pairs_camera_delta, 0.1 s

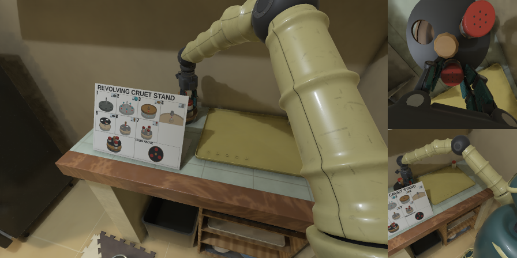R -27 -138 920, 0 77 64, 90 -28 33, 48. Base. Camera 595, 0 -77 -64

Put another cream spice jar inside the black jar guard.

position x=+0 y=+0 z=+0 rotation rx=+0.0 ry=+0.1 rz=-0.1 grip=+7 | base forward=+0 left=+0 turn_left=+0.0
